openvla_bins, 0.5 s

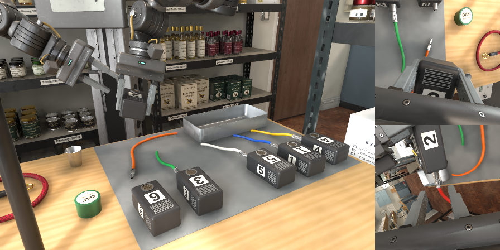R -213 -117 743, 81 46 36, -55 80 23, 36. L -130 -42 658, -19 98 10, -95 -16 -27, 60. Camera 384, -2 -92 -39

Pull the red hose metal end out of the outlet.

151 141 138 128 129 128 84 128 128 129 128 128 128 116
